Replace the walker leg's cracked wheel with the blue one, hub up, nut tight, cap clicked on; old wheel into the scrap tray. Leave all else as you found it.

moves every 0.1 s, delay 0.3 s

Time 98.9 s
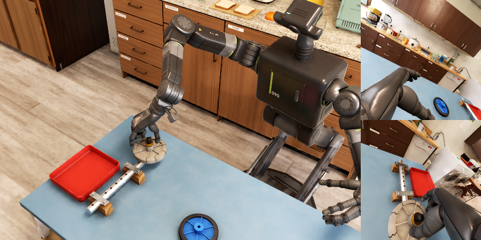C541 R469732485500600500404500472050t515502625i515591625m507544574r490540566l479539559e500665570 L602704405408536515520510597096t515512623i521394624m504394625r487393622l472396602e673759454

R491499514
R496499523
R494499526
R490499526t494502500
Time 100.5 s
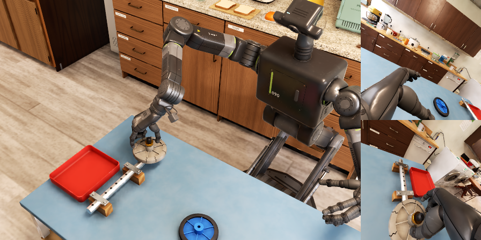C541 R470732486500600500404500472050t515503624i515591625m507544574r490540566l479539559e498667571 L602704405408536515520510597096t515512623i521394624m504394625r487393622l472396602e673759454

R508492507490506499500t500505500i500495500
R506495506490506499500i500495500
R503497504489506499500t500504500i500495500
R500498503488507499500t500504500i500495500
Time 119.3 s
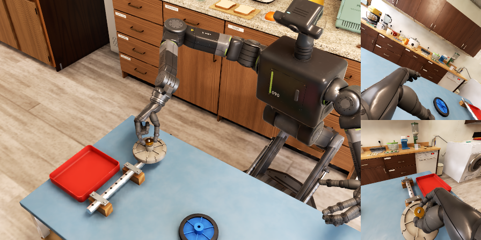C541 R473730488517579441404500472014t515527624i516567625m506544573r490540565l478539559e494684602 L602704405408536515520510597096t515512623i521394624m504394625r487393622l472396602e673759455

R499482514500506500500m500500497l501501498
R496488526500510500500m500500497r500500497l500500498
R495503538500514500500m500500497r500500497l500500498
R495518544500516500500
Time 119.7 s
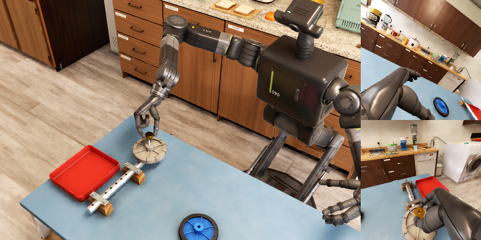C541 R473722489516579440403500475013t515527624i515566625m506544569r490540562l479540555e495680603 L602704405408536515520510597096t515512623i521394624m504394625r487393622l472396602e673758455

R496533541500517500500m500500497r500501497l500501498
R497541534500517500500
R498547524500517500500e499514504
R499548517500517500500m500501498r499501499l500501499e495509491
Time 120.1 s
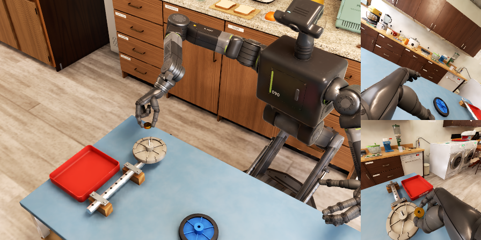C541 R470726505503579438400500496013t515527624i515565625m506544566r491540559l479540553e497684613 L602704405408536515520510597096t515512623i521394624m504394625r487393622l472396602e673758455

R501544510500515500500e493509484
R501534505500512500500
R501523501500507499500r500502499
R501516501500503499500
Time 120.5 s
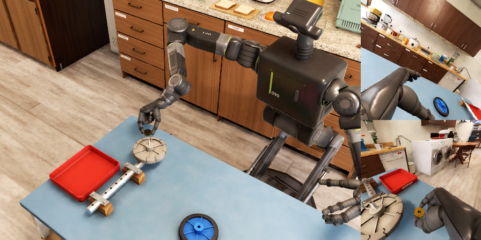C541 R469746515487578439402500520013t515527624i515565625m506545564r490541557l479541552e497690616 L602704405408536515520510597096t515512623i521394624m504394625r487393622l472396602e673759454

R500506501500501500500
hold
hold
R501499500
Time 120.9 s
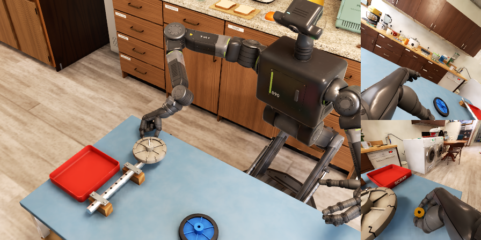C541 R469756516483578440404501529014t515527624i515565625m506545563r490543556l478541551e495693611 L602704405408536515520510597096t515512623i521394624m504394625r487393622l472396602e673759454

Rt500512497i502488497
R500500500t500504499i501496499
R500500501t500499500i500501500
Rt500499500i500501500
Rt500498500i500502500
Rt500498500i500502500
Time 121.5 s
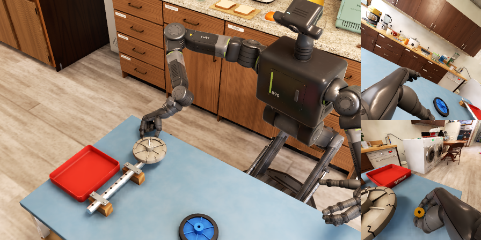C541 R469756516482578440404501529014t515526624i515566625m506545563r490543556l478541551e495693610 L602704405408536515520510597096t515512623i521394624m504394625r487393622l472396602e673759454

Rt500494500i500506500m500499502r500499501l500499501
Rt500490500i500511500m500499505r500499502l501498503
Rt500485500i500515500m500498507r500498506l500498505
Rt500486500i500514500m500499507r500499504l500499503
Rt500491500m500500506r500497504l500500502
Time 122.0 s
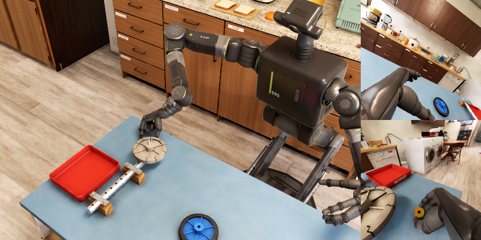C541 R469756516482578440404501529019t515523624i515570625m506545563r490543556l478541551e495693610 L602704405408536515520510597096t515512623i521394624m504394625r487393622l472396602e673759454

Rm500501504r500499505l501500502
hold
R500500500
R500500499m500500501l500500502
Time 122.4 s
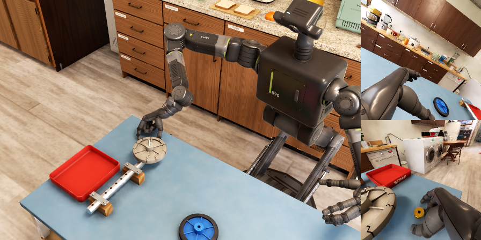C541 R469756516482578440404501529042t515507624i515586625m506543571r490541561l478539555e495693610 L602704405408536515520510597096t515512623i521394624m504394625r487393622l472396602e673759454

Rr500500501
Rl500500502
hold
hold
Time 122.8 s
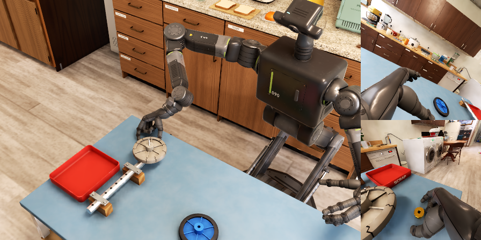C541 R469756516482578440404501529044t515506624i515587625m506544574r490540565l479539558e495693610 L602704405408536515520510597096t515512623i521394624m504394625r487393622l472396602e673759454

R501489500500499500500
R501478499499498500500
R501466495499497501500
R502458491498495501500
R504455485498494500500e501483500
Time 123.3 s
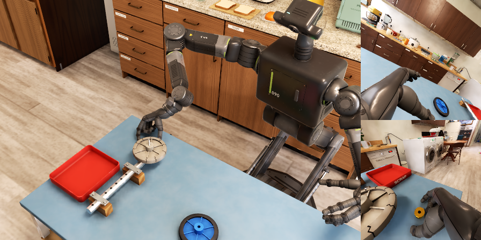C541 R469755515483578440404501529044t515506624i515587625m506544574r490540566l479539559e495693610 L602704405408536515520510597096t515512623i521394624m504394625r487393622l472396602e673759454

R505456480498494500500
R507459474498494501500
R508464470498495501500
R507474470499496500500
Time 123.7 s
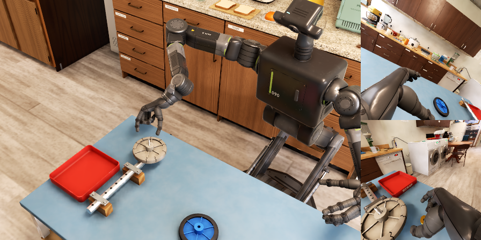C541 R470739511486577437403501523044t515506624i515587625m506544574r490540566l479539559e496688613 L602704405408536515520510597096t515512623i521394624m504394625r487393622l472396602e673759454

R506485474499496500500
R505498483498497500500
R503507492499498500500
R501507497
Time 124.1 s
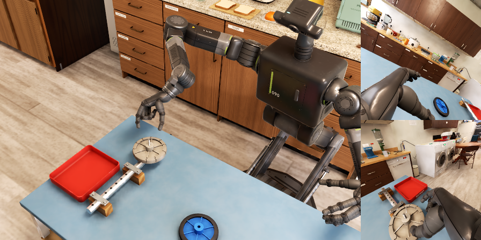C541 R473724499490575435401501515044t515506624i515587625m506544574r490540566l479539559e495681605 L602704405408536515520510597096t515512623i521394624m504394625r487393622l472396602e673759455

hold
hold
hold
hold
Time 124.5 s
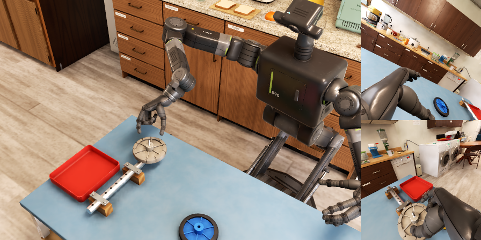C541 R474725494493575434401501512044t515506624i515587625m506544574r490540566l479539559e494681600 L602704405408536515520510597096t515512623i521394624m504394625r487393622l472396602e673759455

R500506498t500505500i500495500
R500513494e498502491
R499520490i500495500e496503487
R499521489t500504500i500495500e497505485
R499519491t500504500i500495500
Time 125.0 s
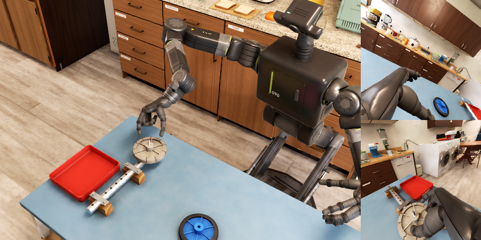C541 R474727493493575434401501512041t515508624i515585625m506544574r490540566l479539559e494682600 L602704405408536515520510597096t515512623i521394624m504394625r487393622l472396602e673759455

R499512494499500501500i500495500
R500506498t500503500i500495500
Rt500504500i500495500
Rt500504500i500495500
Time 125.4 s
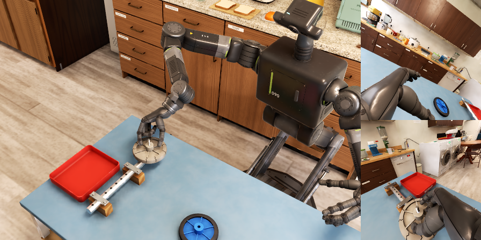C541 R474736489493575434401501512033t515513624i515579625m506544574r490540566l479539559e493684594 L602704405408536515520510597096t515512623i521394624m504394625r487393622l472396602e673759454

Rt500504500i500495500
Rt500504500i500495500
Rt500504500i500495500
Rt500504500i500495500
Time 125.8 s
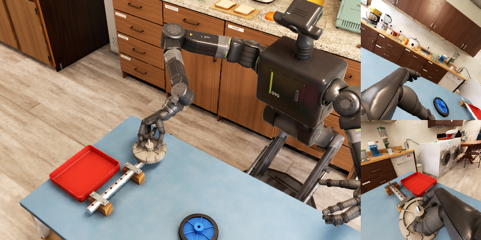C541 R474737488492574433401500512026t515517624i515573625m506544574r490540566l479539559e493685593 L602704405408536515520510597096t515512623i521394624m504394625r487393622l472396602e673759454

Rt500504500i500499500
Rt500504500
Rt500505500
Rt500505500
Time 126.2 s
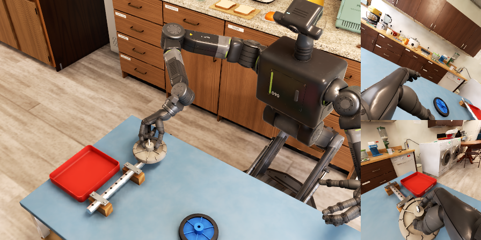C541 R474737488492574433401500512020t515522624i515569626m506544574r490540566l479539559e493685593 L602704405408536515520510597096t515512623i521394624m504394625r487393622l472396602e673759454

Rt500505500
Rt500502499i500496499
Rt500507498i501490498m500500498r500500498l500500499
R500498501t501511497i502485497m500500497r500500497l501500497
R500491501t501512497m500500497
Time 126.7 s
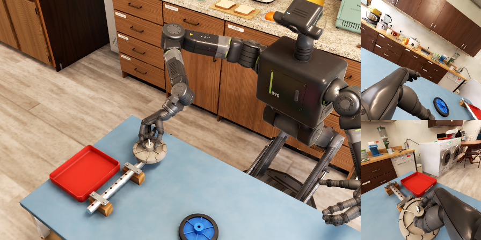C541 R474737488492574433401500512015t515527625i515569626m506544574r490540566l479539559e493685593 L602704405408536515520510597096t515512623i521394624m504394625r487393622l472396602e673759454

R501483501t501513497i501487497m500500497r500500497
R501479501t501514496i501487496m500500497r500500497l501500498
R501478501m500500497l500500498
R500479501t502515496i502485495m500500497r500500497l500500498
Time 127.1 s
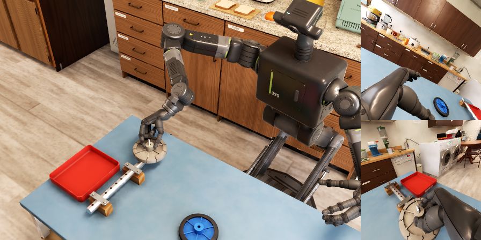C541 R473736488492574433401500512013t515527624i516567626m506544572r490540564l479539557e493684593 L602704405408536515520510597096t515512623i521394624m504394625r487393622l472396602e673759454

R500479501m500500497r500500497l500500498
R501479501
R500478501i502486496m500500497r500501498l500501498e503489501
R499479501t502516496i503484496m500500497l500501498
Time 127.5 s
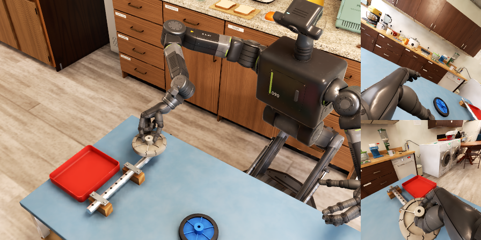C541 R474727488492574433401500512013t515528624i515567625m507544568r491540561l479539555e493681594 L602704405408536515520510597096t515512623i521394624m504394625r487393622l472396602e673759454

R496480500t502517495i503483495r499501498
R485487497500501500500m500501498r499501499l500501499
R472494493500502500500r499501499l500501499
R459504490500503500500
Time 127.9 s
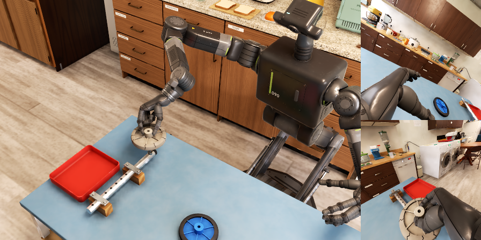C541 R473719488492574433401500512013t515528624i515567625m507544565r491540558l479540552e494677595 L602704405408536515520510597096t515512623i521394624m504394625r487393622l472396602e673759454

R452510488500503500500
R450515488500504500500r500502499e497506477
R451517488499504500500
R451520487499504501500
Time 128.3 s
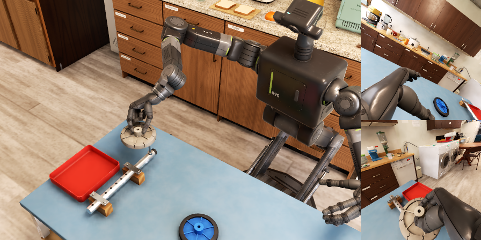C541 R462716485491574434401500514013t515528624i516567625m507545563r490541557l478541551e494677592 L602704405408536515520510597096t515512623i521394624m504394625r487393622l472396602e673759454

R452523488500504501500
R452524488500504501500
R454526489499504501500
R460528490499504500500
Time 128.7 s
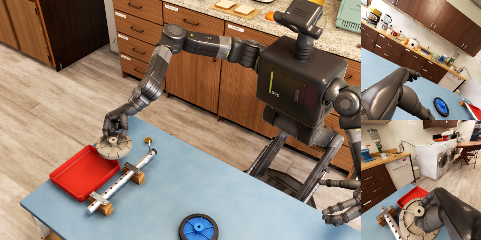C541 R441724479488574434402501519013t515528624i516567625m507545563r490543556l478541551e493681582 L602704405408536515520510597096t515512623i521394624m504394625r487393622l472396602e673759455

R466530491
R479528495500502501500
R491525499500502501500
R498520500
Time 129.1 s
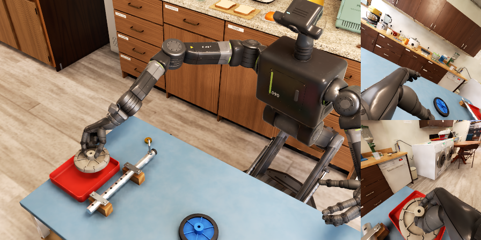C541 R421736474484574435403501524013t515528624i516567625m507545563r490543556l478541551e494690566 L602704405408536515520510597096t515512623i521394624m504394625r487393622l472396602e673759455

R500517501
R501510501
hold
hold
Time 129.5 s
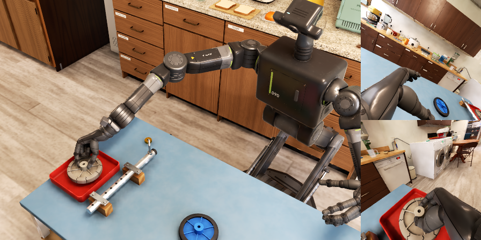C541 R415747472483574435404501526013t515528624i516567625m507545563r490543556l478541551e496698558 L602704405408536515520510597096t515512623i521394624m504394625r487393622l472396602e673759455

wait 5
Rt502508498i501491498
R501499501t499500500i500499500
Rt500499500i500501500
Rt500499500i500502500
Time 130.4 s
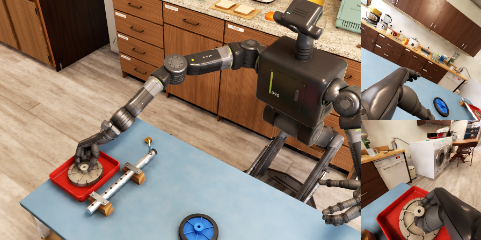C541 R415750472483574435404501527013t515528624i516567625m507545563r490543556l478541551e496700558 L602704405408536515520510597096t515512623i521394624m504394625r487393622l472396602e673759455

Rt500499500i500502500
Rt500498500i500502500
Rt500491500i500508500m500499504r500498503l500500502
Rt500486500i500513500m500499506r500497504l500499503
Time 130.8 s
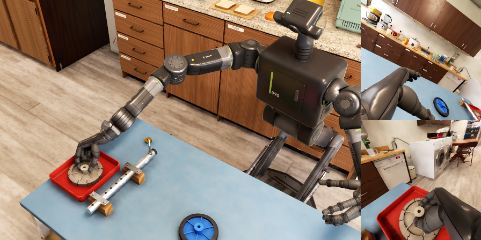C541 R415750472483574435404501527017t515526624i515569626m507545563r490543556l478541551e496700558 L602704405408536515520510597096t515512623i521394624m504394625r487393622l472396602e673759455

Rt501486500i500513500m500500507r500499505l501498506
Rm500500506r500499503
Rt500496500m500500505r500500502l500500503
Rt500501500i500499500m500499504r500500502l500500502
R503493500500499500500t500496500i500503500r500500502l500500502
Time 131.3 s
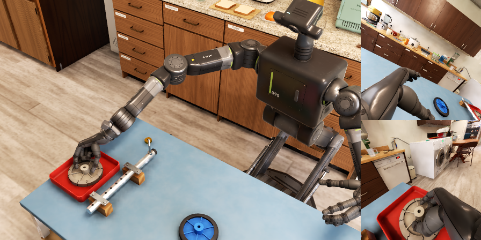C541 R415750472483574435404501527034t515514624i515581626m507544568r490541560l478540554e496700558 L602704405408536515520510597096t515512623i521394624m504394625r487393622l472396602e673759455

R506483498500497500500r500500502
R515475493500496500500r500500502
R527472487500494500500r500500502l501500501
R537475481500492500500r500500502
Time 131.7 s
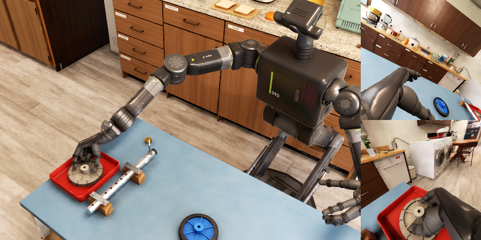C541 R416749472483574435403501526038t515510624i515584626m507543574r490541563l478540558e496700558 L602704405408536515520510597096t515512623i521394624m504394625r487393622l472396602e673759455

R542480478500492500500e500482503
R544485476500492500500e502484499
R545488475500492500500
R546491476500492500500
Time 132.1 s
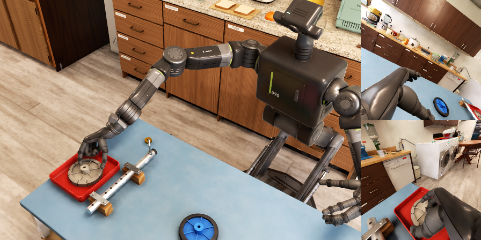C541 R426739466488574434402500518044t515506624i515587626m507543574r490541565l479539559e495692562 L602704405408536515520510597096t515512623i521394624m504394625r487393622l472396602e673759455

R546493476500491500500
R546494475500491500500
R545495475500492500500
R546496475500492500500
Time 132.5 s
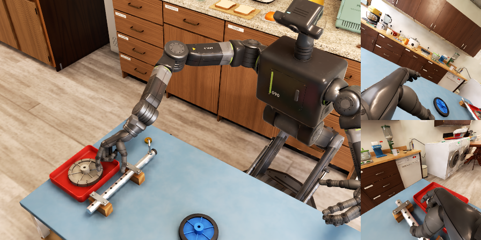C541 R445734456496574433400500507044t515506624i515587626m507543574r490541566l479539559e496687561 L602704405408536515520510597096t515512623i521394624m504394625r487393622l472396602e673759455

R546497475500492499500
R546498476500492499500e509494480
R546499476500492500500
R546500475500491500500
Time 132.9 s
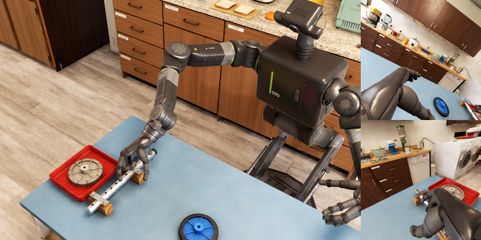C541 R465732445504574433400500494044t515506624i515587626m507543574r490541566l479539559e498685556 L602704405408536515520510597096t515512623i521394624m504394625r487393622l472396602e673759455

R545503476500492500500
R545504476500492500500
R545504476500492500500
R543506477500492500500
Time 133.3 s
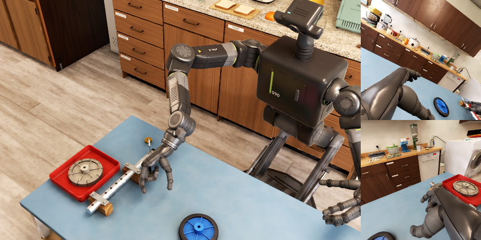C541 R486732434512575435402500482044t515506624i515587626m507543574r490541566l479539559e502684548 L602704405408536515520510597096t515512623i521394624m504394625r487393622l472396602e673759455

R540509478500493500500
R532511483500494500500
R520510490500496500500
R509507497499497500500
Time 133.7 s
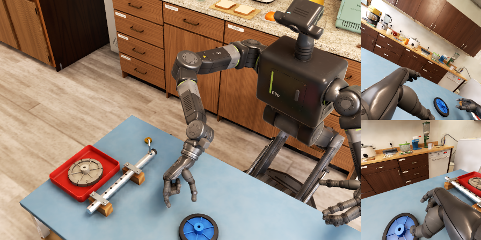C541 R505735423519575437404500471044t515506624i515587626m507543574r490541566l479539559e507686538 L602704405408536515520510597096t515512623i521394624m504394625r487393622l472396602e673759455

R503503500
hold
hold
hold
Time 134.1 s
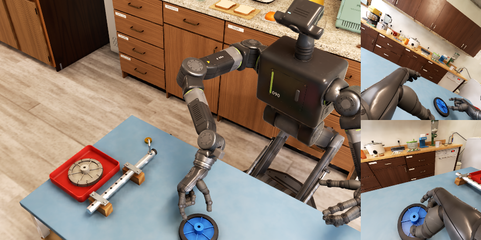C541 R515739417524575438407500464044t515506624i515587626m507543574r490541566l479539559e511689532 L602704405408536515520510597096t515512623i521394624m504394625r487393622l472396602e673759455

R501505498t500503500i500498500
R502513495t500505500i500496500
R503520492
R504522491t500505500i500496500
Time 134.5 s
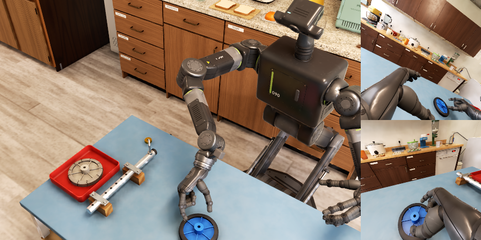C541 R515740417524575438407500464044t515506624i515587626m507543574r490541566l479539559e511689532 L602704405408536515520510597096t515512623i521394624m504394625r487393622l472396602e673759455

R504518493t500504500i500496500
R502512496i500496500
R501505499t500503500i500495500
Rt500503500i500495500
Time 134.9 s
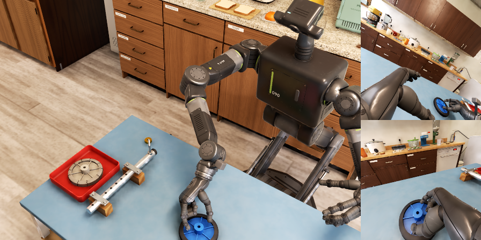C541 R517749413524575438407500464036t515511624i515582626m507543574r490541566l479539559e514694529 L602704405408536515520510597096t515512623i521394624m504394625r487393622l472396602e673759455

R500498501t500504500i500495500
Rt500504500i500494500
R500499501t500504500i500494500
Rt500504500i500494500
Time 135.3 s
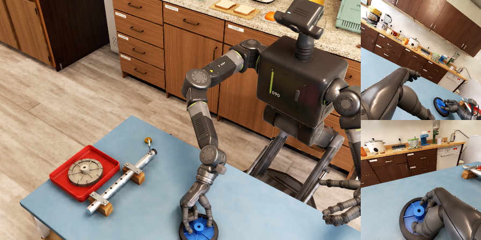C541 R517751412524575438407500464030t515515624i515577626m507543574r490541566l479539559e516697527 L602704405408536515520510597096t515512623i521394624m504394625r487393622l472396602e673759455

Rt500504500i500494500
Rt500504500i500494500
Rt500504500i500496500
Rt500504500i500500499
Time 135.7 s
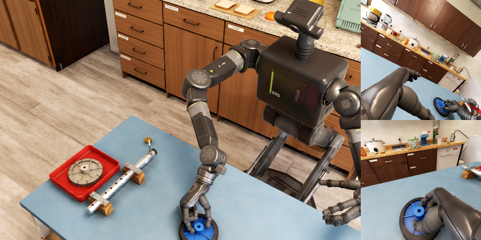C541 R517751412524575438407500464022t515520624i515570626m507543574r490541566l479539559e516697527 L602704405408536515520510597096t515512623i521394624m504394625r487393622l472396602e673759455

Rt500504500
Rt500501500i500498500
Rt500506499i501491499m500500499r500500499l500500499
Rt501512497i502484496m500500497r500500497l500500497
Rt501514496i502484495
